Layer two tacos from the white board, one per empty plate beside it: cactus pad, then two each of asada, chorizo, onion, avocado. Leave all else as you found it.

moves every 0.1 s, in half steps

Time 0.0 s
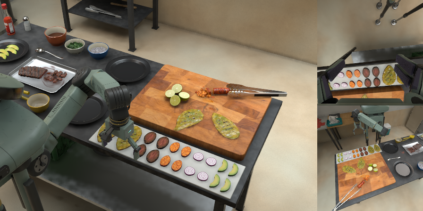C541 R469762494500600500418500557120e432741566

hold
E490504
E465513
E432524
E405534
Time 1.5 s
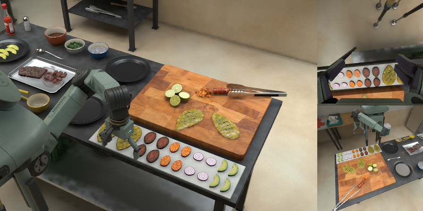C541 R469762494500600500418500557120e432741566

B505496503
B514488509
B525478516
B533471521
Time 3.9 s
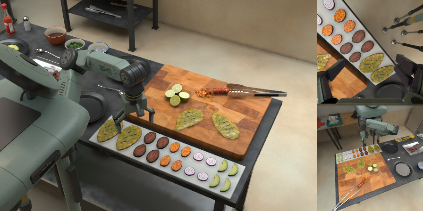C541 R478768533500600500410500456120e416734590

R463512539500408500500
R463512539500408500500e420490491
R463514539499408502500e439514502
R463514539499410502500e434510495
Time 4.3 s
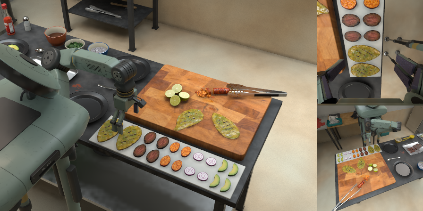C541 R471770540500600500450500413120e399732589

R463514542502408501500e424496482
R461512541502408501500e432504485
R461514541500406500500e432502478
R463514539500406500500e436510484
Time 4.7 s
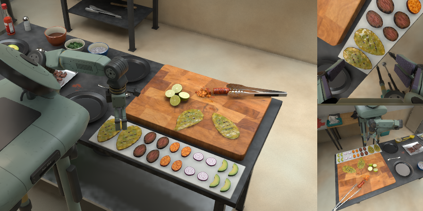C541 R463774550500600500524500403120e384733586

R463514539500406500500e437506476
R463514539500408500500e438506475
R461514541500410500500e442510476
R464512538502428501500e449510477
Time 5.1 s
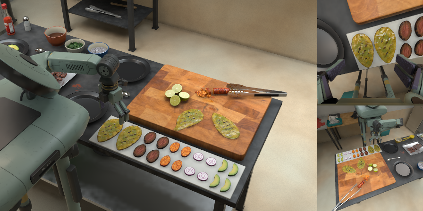C541 R456776557501600500574499433120e370735581

R468512533500450503500
R479506522499472502500
R492502509500490500500
R500500500
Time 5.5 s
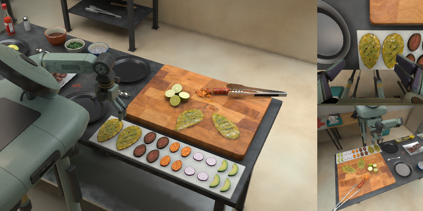C541 R451778562500600499588500453120e364736577

hold
hold
hold
R496518502500502500475
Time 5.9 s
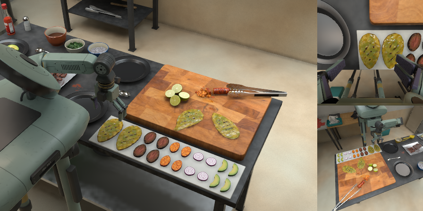C541 R451778561500600500588500452120e364736577

R493538502
R490554502500502500500
R490564502500504500500
R492564501500504500500
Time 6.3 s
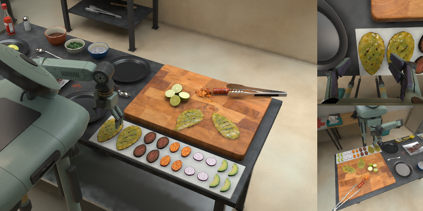C541 R449788562500600500587500450098e362741578

R494560501500504500500
R497548500
R497536500
R495518503
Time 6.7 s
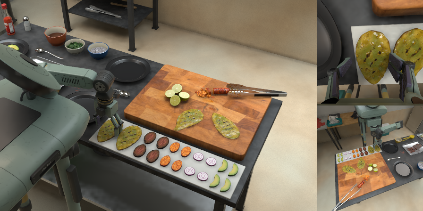C541 R448799562500600500586500449096e360745579

R491506505
R486502507
R485502509
R491498505
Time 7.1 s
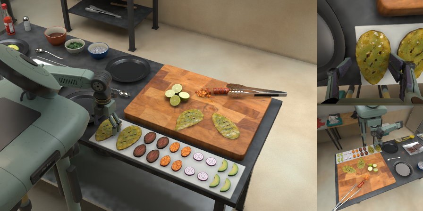C541 R446799563501600500586499449096e357747578

R496496502
R504492498
R509490495
R508492496
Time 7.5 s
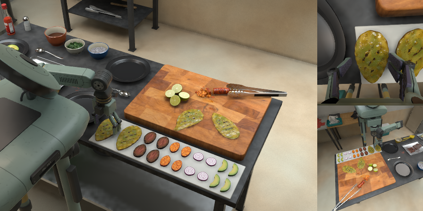C541 R447798563500600500586500449095e358745578

R504496498
hold
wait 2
R500504497500498500500
R500508497500496500500
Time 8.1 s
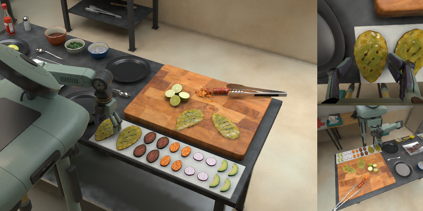C541 R447798562500600500586500449095e359745578

R500510497
R500510500
R500510500
R500510500
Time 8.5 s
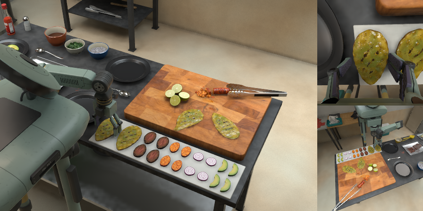C541 R447799562500600500587500450095e359745578

R500510500
R500510500
R500500500
hold
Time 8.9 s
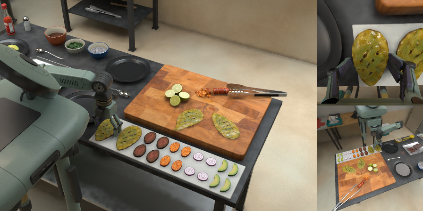C541 R447800562501600499587499450095e358746578

hold
hold
hold
hold
R498500499500500500470
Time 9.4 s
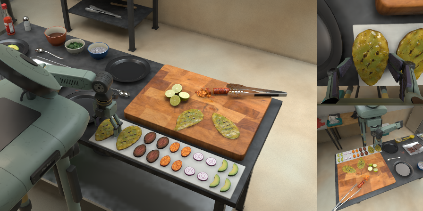C541 R447800562500600500587500450095e359745578

hold
hold
R499500502
hold
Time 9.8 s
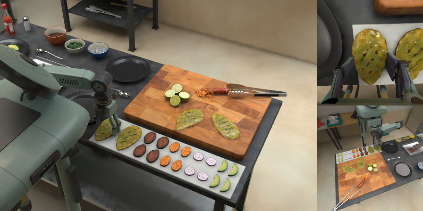C541 R448799562501600499587499450079e358746578

R496502502
R496504502
hold
hold
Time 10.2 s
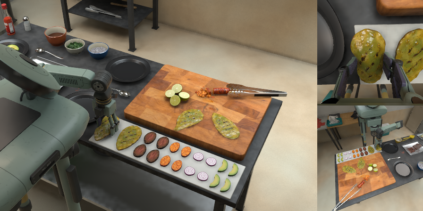C541 R447799562500600500587500451066e358745578

hold
R501488498
R500464500
R494434511
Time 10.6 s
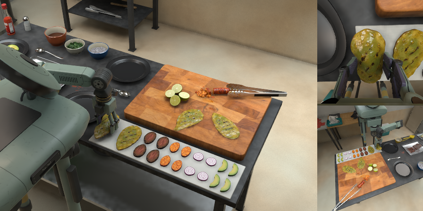C541 R447794562500600500587500450066e358744577

R484414526
R469422550500498500500
R455442571
R444468584
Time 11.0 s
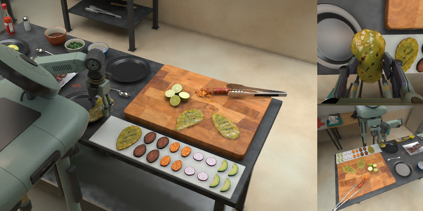C541 R440779574501600500587499451066e354743573

R442484590502498501500e461508466
R452496574e468498466
R463498555502498501500e480502481
R480500530e491506495
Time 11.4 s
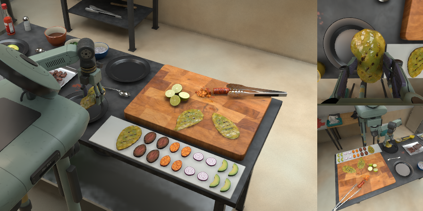C541 R430778588501600500588499452066e347746568

R493502512e497500497
hold
hold
R491508505e494490485
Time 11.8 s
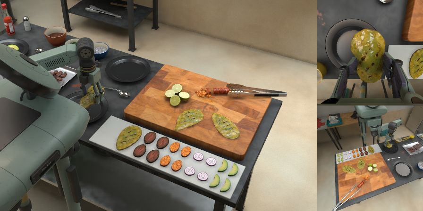C541 R430778589500600500588500452066e347746568

R480518512e481486469
R465528521e474506471
R458536525e471526479
R456548529e471528476
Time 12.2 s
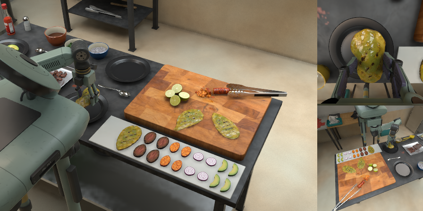C541 R422785593500600500588500452066e342747562

R458556525e472508464
R469558519e477506471
R481554510
R493542505
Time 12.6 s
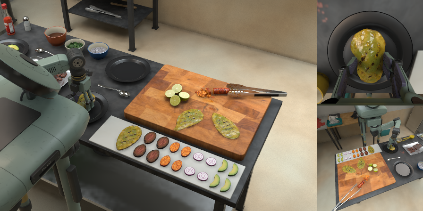C541 R417797597500600500588500452066e337750557

R499530502
R500514500
hold
hold
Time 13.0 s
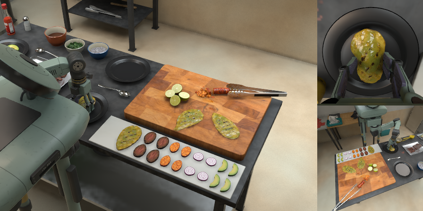C541 R417800597500600500588500452066e336752557

R500500500500500500528
hold
hold
hold
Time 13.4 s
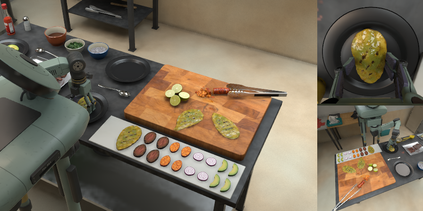C541 R417800597500600500588500452082e336752557

hold
hold
R500496500
R500482500
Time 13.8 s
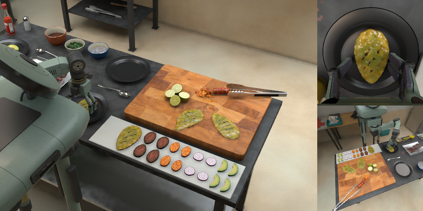C541 R417799597500600500588500452094e337752557

R501462498
R508438494
R516422487
R535424469
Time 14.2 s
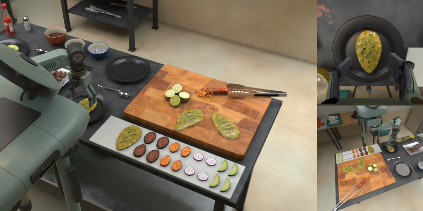C541 R419786595500600500588500452094e339746557

R556438450
R572462437e542470534
R576480436e546488548
R580494434e550480546
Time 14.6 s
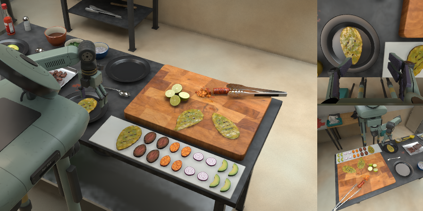C541 R434778582500600501588500452094e347739563

R581498429e558480550
R580500431e565486553
R579502432498502499500e576494559
R581502432e587494561
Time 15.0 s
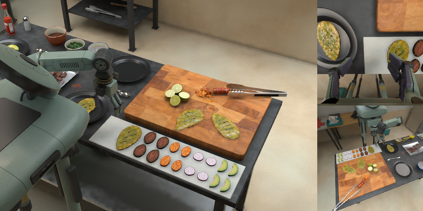C541 R451778567499600501588501452094e361735574

R580502431e596500563
R579502432e604506559
R573500439e604504549
R563500448e593506538
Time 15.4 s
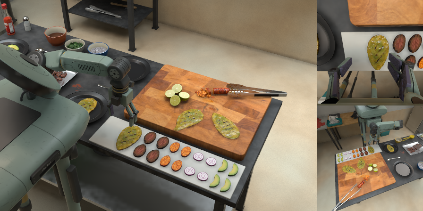C541 R465778555499600501588501452094e382734586

R546500460e572510528
R523502478e540512517
R508500494
hold
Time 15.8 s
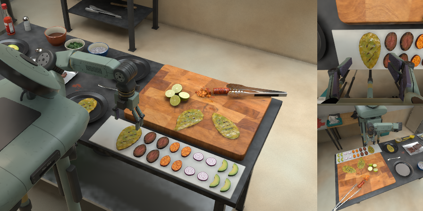C541 R471778550500600500588500452094e392736589

hold
R499518502500502500503
R497538500
R497558500500502500500
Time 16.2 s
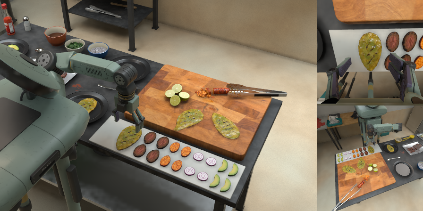C541 R471782550500600500587500451097e392737590

R497566500500504500500
R497568500
R497562500498504499500
R497548500
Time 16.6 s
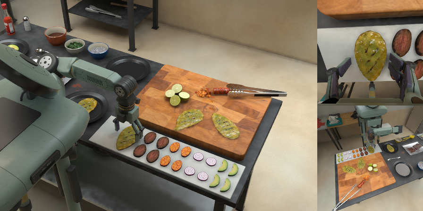C541 R471796550500600500586500449097e391742592

R500534500
R500518500
hold
hold
R500502500500500500469
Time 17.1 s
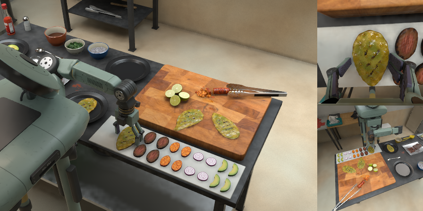C541 R470800550500600500586500448097e391744593

R500500500
Re502506501
hold
hold
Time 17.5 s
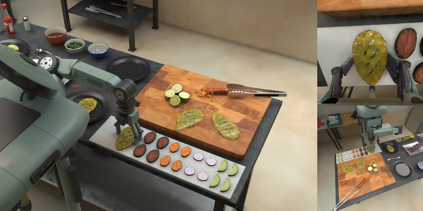C541 R470800550500600500586500448086e391744593

hold
hold
hold
hold
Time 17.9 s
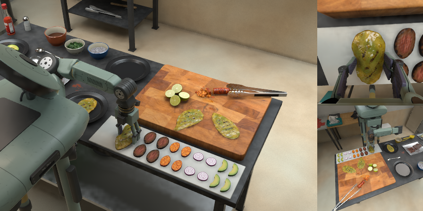C541 R470799550500600500586500448068e391744593

hold
R500510500500500500497
hold
R500508500
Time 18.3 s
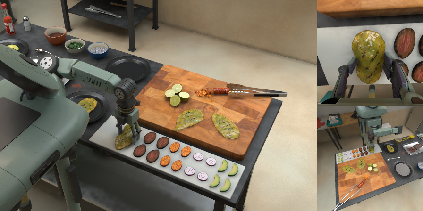C541 R470799550500600500586500448067e391744593

hold
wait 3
R500488500
R499464502
R499430507
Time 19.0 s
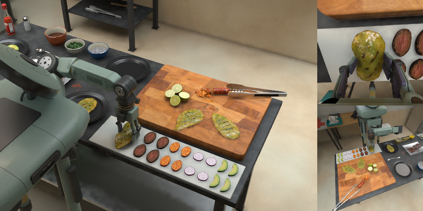C541 R470794550500600500586500448065e391743592

R502408517
R504408542500498500500e495482491
R505418569
R505444592
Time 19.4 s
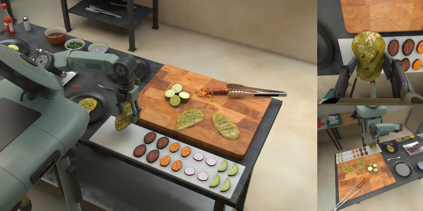C541 R471777558500600500586499449065e389739590

R506468606
R507488614502498501500
R509498616
R509500616
